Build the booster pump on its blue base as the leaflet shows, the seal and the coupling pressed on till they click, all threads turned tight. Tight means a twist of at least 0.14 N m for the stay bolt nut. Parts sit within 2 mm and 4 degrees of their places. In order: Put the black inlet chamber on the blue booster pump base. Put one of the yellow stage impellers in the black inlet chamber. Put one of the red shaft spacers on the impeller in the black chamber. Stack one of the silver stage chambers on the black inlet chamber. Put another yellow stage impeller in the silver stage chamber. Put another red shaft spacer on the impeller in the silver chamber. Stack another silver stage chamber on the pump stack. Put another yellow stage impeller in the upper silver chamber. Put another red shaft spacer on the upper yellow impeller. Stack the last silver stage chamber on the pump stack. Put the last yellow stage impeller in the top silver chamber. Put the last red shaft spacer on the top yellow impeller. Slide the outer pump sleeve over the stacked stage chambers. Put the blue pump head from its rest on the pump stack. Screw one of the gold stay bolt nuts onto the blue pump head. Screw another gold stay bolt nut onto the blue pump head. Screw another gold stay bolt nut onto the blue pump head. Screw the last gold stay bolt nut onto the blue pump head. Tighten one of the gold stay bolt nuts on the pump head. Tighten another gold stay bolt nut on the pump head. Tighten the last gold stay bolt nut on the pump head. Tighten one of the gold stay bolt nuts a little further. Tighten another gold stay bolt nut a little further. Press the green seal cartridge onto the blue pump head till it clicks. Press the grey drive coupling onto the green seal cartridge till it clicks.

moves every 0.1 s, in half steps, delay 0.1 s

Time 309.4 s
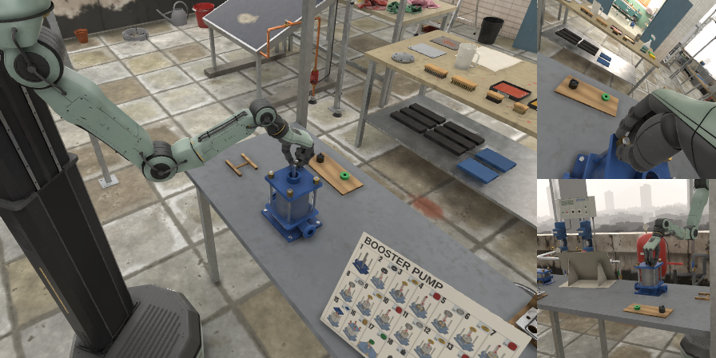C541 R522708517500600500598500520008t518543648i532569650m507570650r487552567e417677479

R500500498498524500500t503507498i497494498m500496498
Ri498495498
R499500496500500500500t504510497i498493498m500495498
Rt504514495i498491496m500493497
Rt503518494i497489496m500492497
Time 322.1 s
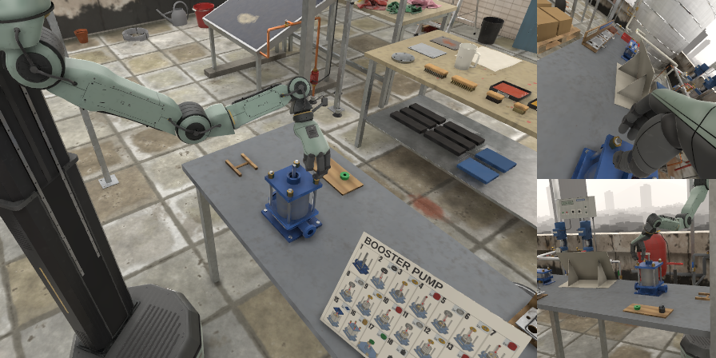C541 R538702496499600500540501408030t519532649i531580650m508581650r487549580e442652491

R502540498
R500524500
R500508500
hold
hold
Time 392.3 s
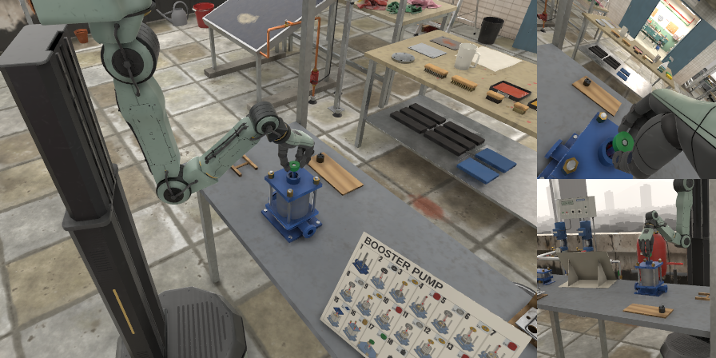C541 R519699499501600501583499555029t520531649i531579650m508580649r486552568e426691468

R498530498t502513497i499493499m499495499
R498516500t501504499i499497499m500498499
Rt500499500i500499500m500500499
Rt500499500i500500499m501500500
Rt500499500m500501500
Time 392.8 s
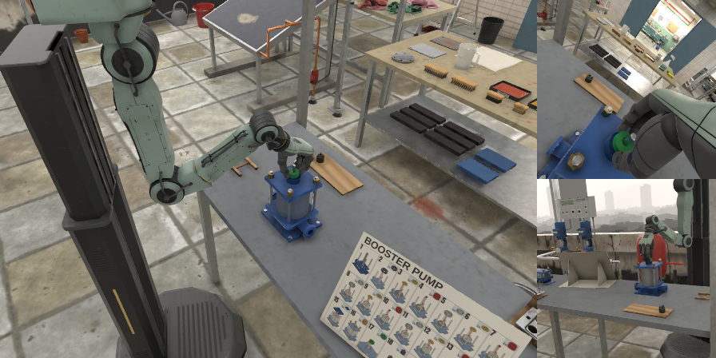C541 R519703499501600501583499555032t520530649i532580650m508581649r486552568e423691468

Rt500499500i500501500
Rt500497500i500503500m500503500
R500500498t500497500i500504500
Ri500502500m500503499
R500500500t500499500i500502500m500501500r500499503
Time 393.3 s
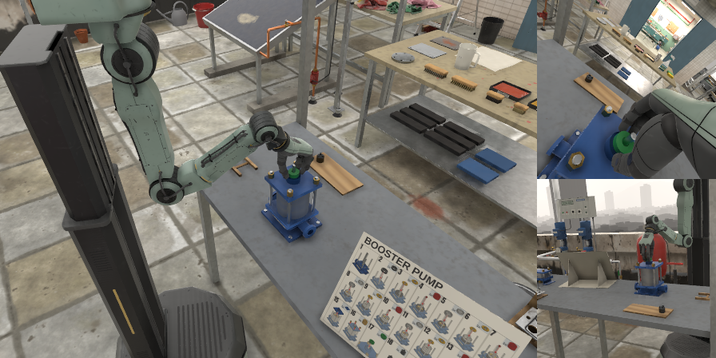C541 R519703498501600501583498555038t519527649i532584650m508585650r486552568e423691468

Ri499501500r501497507
R500496502r501497508
R502490502r501498508
R500484500
R500484498t500502500i500499500m500499500r500500504
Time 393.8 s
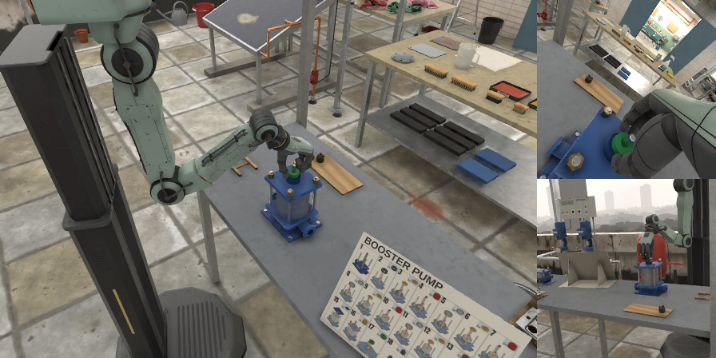C541 R519701499502600501583498555039t519527649i531585650m508585650r487548578e424691468

R500486498t500503500r500500502
R500488500t501509499i500496499m500496499r500500499
R500492500t500501500i500499500m500499500r499500500
hold
Rr500500501
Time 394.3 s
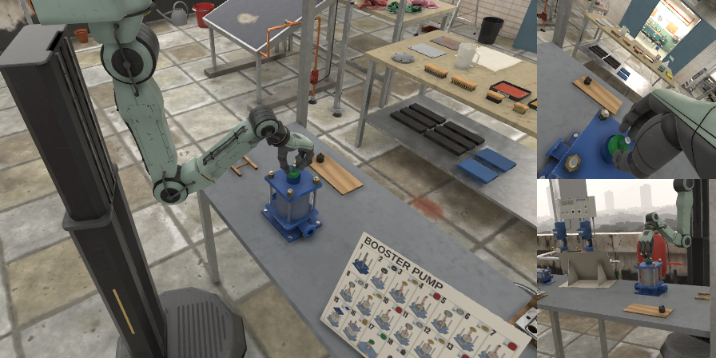C541 R519698498501600501583498555033t520531648i531583650m508583650r486548579e426691468

Rt500500501i500499500m500499500
Rt500505500i500496500m500495500
Rt500505500i500492500m500492500
Rt500506500i500496500m500495500
Rt500504500i500495500m500495500
Rt500504500i500496500m500497500
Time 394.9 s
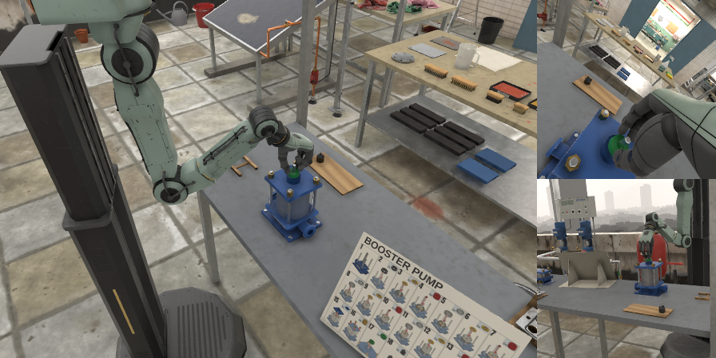C541 R519699498501600501583498555023t520535649i531577650m508576650r487548579e426691468

Rt500501499i500499500m500499500
Rt500508498i499496499m500496499r500500498
R500502500t499500500i500499500m499500500r500500501
R500510500t500505499i500497499m500497499r500500499
R498516500t501510497i500495498m500495498r500500497
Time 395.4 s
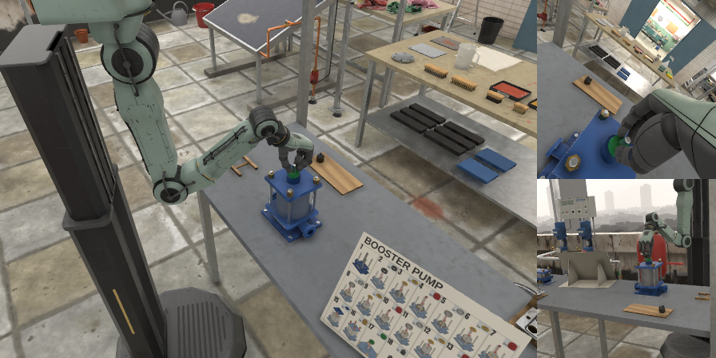C541 R519699498501600501583498555014t520540648i530573650m508573649r487548579e425691468

R498518500t500499500i500501500m501500500r500500501
R500524500t501504499i500498500m500499500r500500499
R500530500t502510497i499496499m499498499r500501497
R500538500t502513496i499495499m499496499r500500496
R500548498r500500497
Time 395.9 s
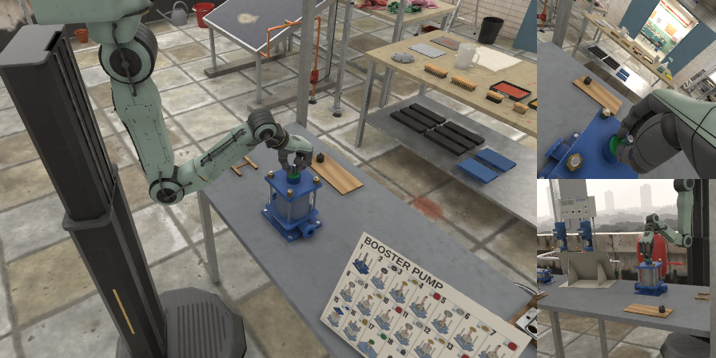C541 R519701499503600502583496555009t519542647i530570648m508569648r487549576e423691468

R500554498t502512497i499497500m500498500r500500497
R502556500t502510497m501500500r500500497
R502556500t502509498i500498500m500501500r500501497
Rt502507498m500501500r500501497
Ri500499501r500501497
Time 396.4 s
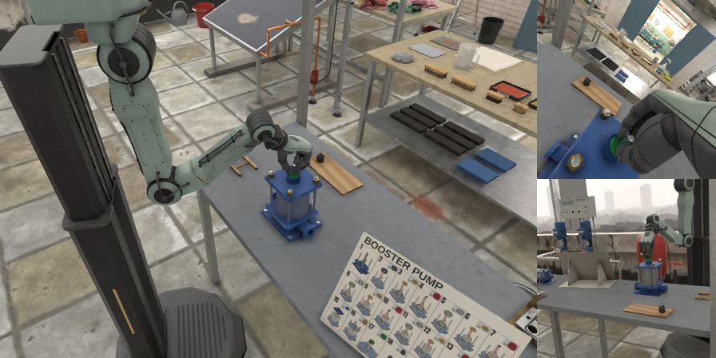C541 R519701499504600502583495555008t518542647i530570648m508568648r487549571e423691468

R502554500t502506499r500501497
R502540500t502505499i500500501m500502501
R502526500t502504499r500501498
R502512500t502503500i500501501
R502500500m500502501r500501500
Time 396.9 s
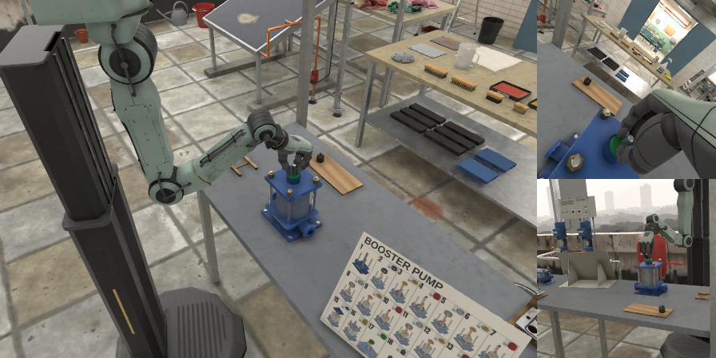C541 R519701499503600502583497555009t518541647i530569648m508569648r487551567e424691468

R502498500t501499500i500505501m501506501r500500503
Rt501490501i500512502m501512502r500497507
Rt500485501i501516502m500515501r500498508
R500500502t500486501i501514501m500512501r500499507
Ri500507500m500508500r500500506
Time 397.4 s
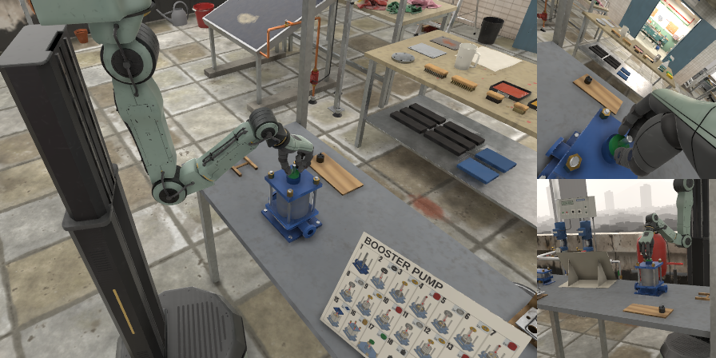C541 R519700499501600501583498555036t519529649i531585650m508584650r487549576e425691468

R500500500m500503500
hold
R500502500
R500514500
R500524500
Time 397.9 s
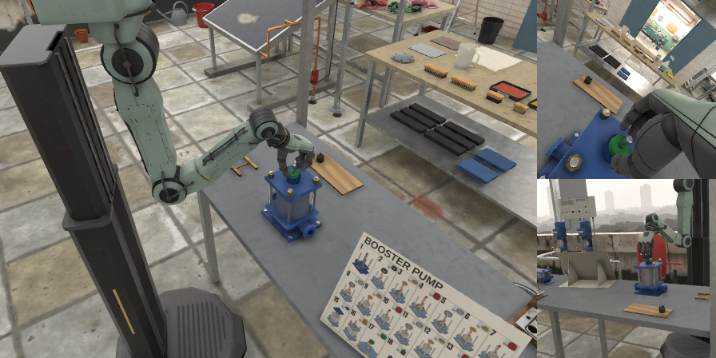C541 R519701499501600501583498555042t519526649i530587650m508587650r487549579e424691468

R500516500
R500504500
hold
Rt500505500i500497500m500497500
Rt500508500i500493500m500493500
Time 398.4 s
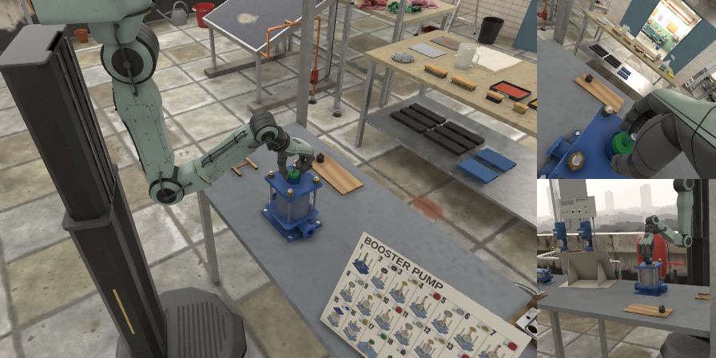C541 R519703499501600501583498555041t519527649i530586650m508587650r487549579e423691468

Rt500506500i500490500m500490500
Rt500501500i500495500m500495500
R500502500t500502499i500500499m500499499
Rt501507498i500499499m500498498r500500499
Rt501508498r500500496
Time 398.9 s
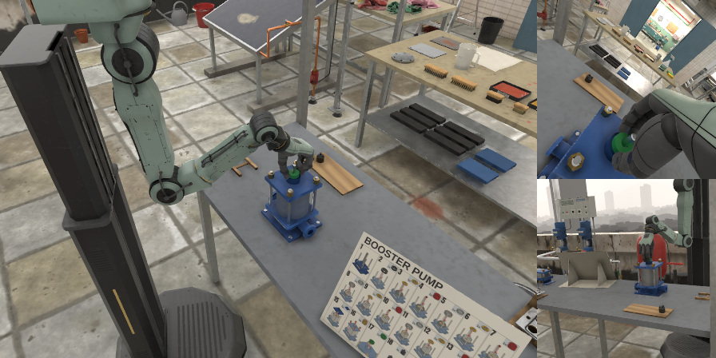C541 R519703499501600501583498555033t519530649i531581650m508583650r487549579e423691468

Ri500498500m500497499
R500496500t500506499m500496499r500500496
R500492500i499497500r500500497
R500484500t500505499r500500497
R500476500r500501497
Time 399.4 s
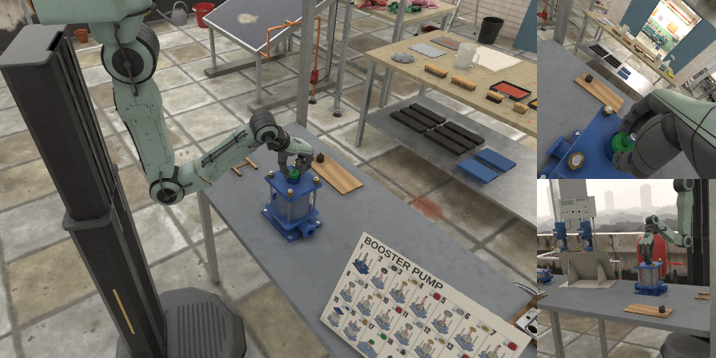C541 R519702499501600501583499555031t519532648i531581650m508582650r487549573e424691468

R500478500
Rt500503500m500499500r500501498
Ri500499499m500499500
Rt500498501i501497500m500499501r500498509
R500500500t500500501m500497501r500498509
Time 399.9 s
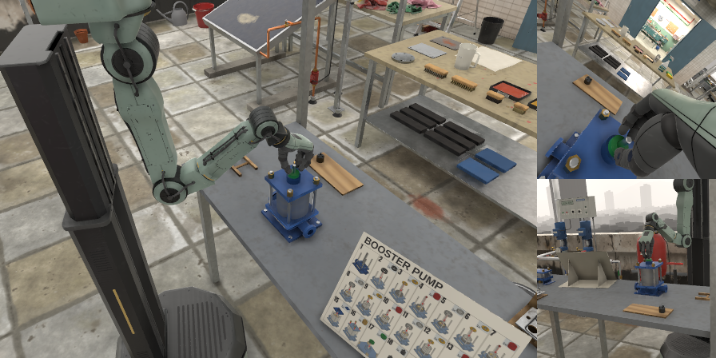C541 R519699499501600501583498555022t520537648i530577649m508579649r487549572e426691468

Rt500499500i500501500m500501500r500499507
R500482500t500499500i500503500m500502500
R500452500t500497500i500504500m500503500
R508442519t500496500m500502500
R520450547t500493500i500506500m500505500
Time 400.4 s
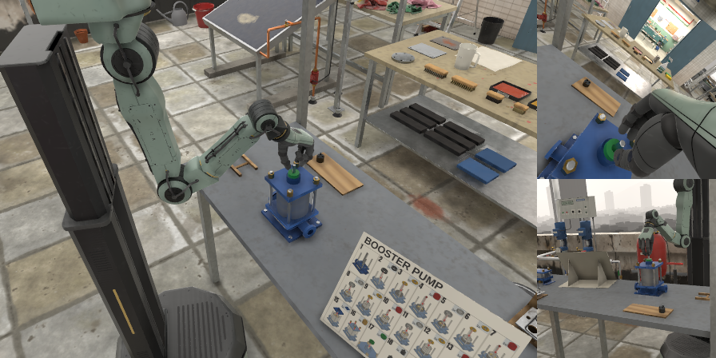C541 R520691500502600501583498555027t519533648i531580650m508580650r487548579e432690469

R529478569500500500500t500491500i500508500m500508500
R534512583t500492500i500508500m500508500
R535536587
R534544585
R534548583
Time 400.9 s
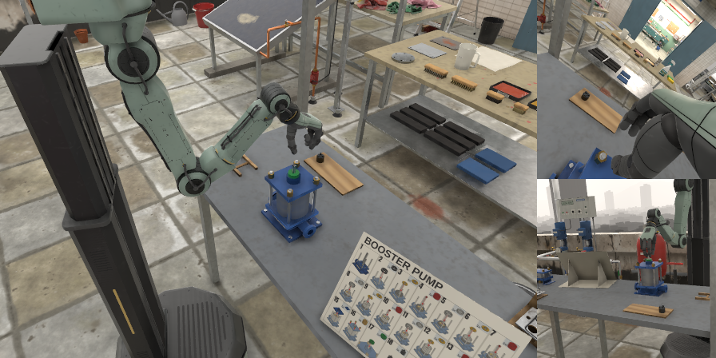C541 R529694522501600500583499555046t519524648i531589650m508589650r487548579e442689476

R535552580
R533554581503500497500
R533554581
R533554581
R533554581
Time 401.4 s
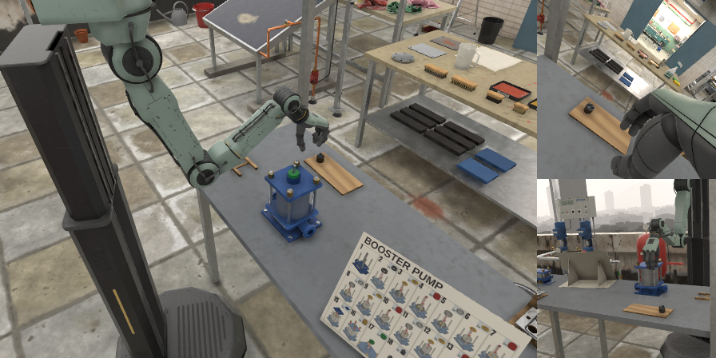C541 R538708545501600501583498555046t519524648i531589650m508589650r487548579e447686484

R533556579
R533556579
R533554579
R533554579
R533556577
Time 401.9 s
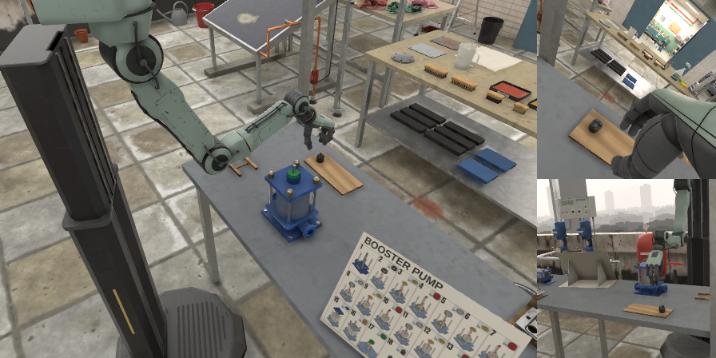C541 R548723567501600501583498556046t519524648i531589650m508589650r487548579e456680495

R530556573
R525552562
R521546549
R515534532
R506518511
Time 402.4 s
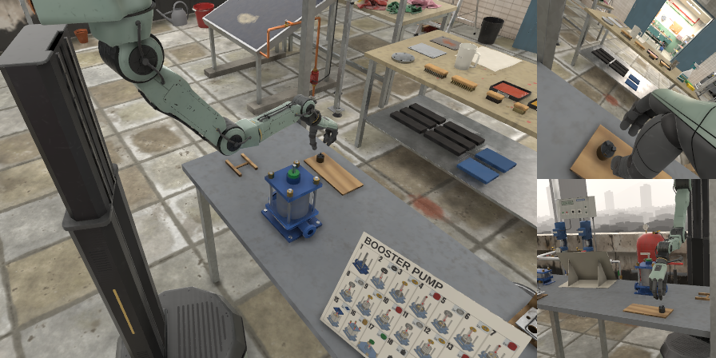C541 R554736583502600501583498556046t519524648i531589650m508589650r487548579e465672506

R502506500502500498500
R499502496502500498500
R500500498
R500514500
R502538500502500500500
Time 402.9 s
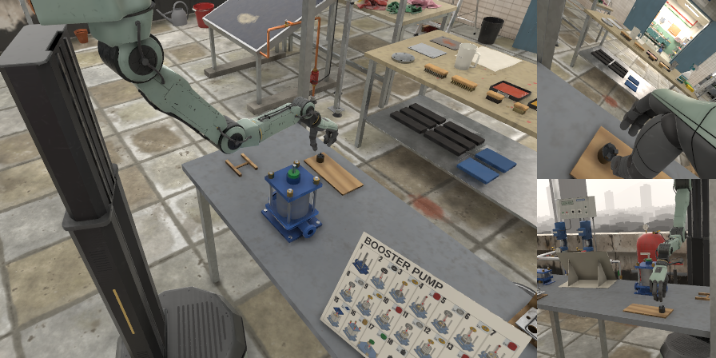C541 R554739584503600502583497556046t519524648i531589650m508589650r487548579e465672506

R502556498
R502560498
R502548500
R500532500
R500518498
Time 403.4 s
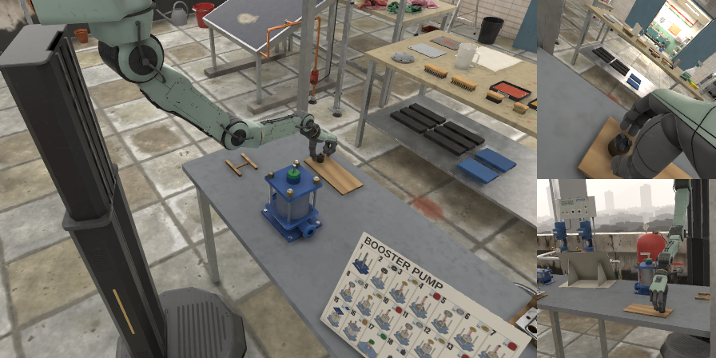C541 R555751583503600502583496556046t519524648i531589650m508589650r487548579e468669508

hold
R500500500
Rt500501500i500499500m500499500
Rt500504500i500496500m500495500
Rt500508500i500492500m500492500
Rt500510500i500490500m500490500
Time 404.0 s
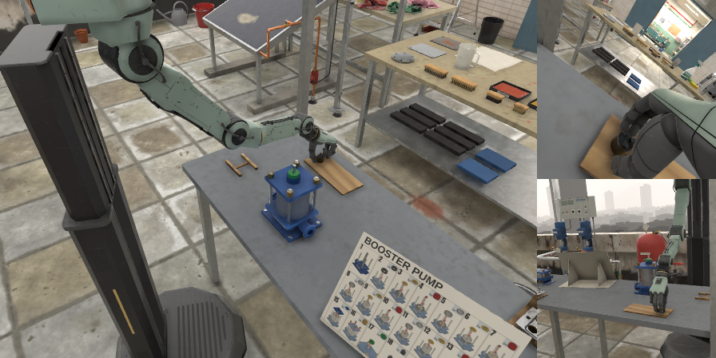C541 R555752583503600503583496556041t519526648i531587650m508586650r487548579e468669508

Rt500510500i500490500m500490500
Rt500502500i500496500m500495500
Rt501504499i499497499m500498499
Rt502523493i498489496m499490495r500500498
Rt505540484i497481493m499482491r500500496
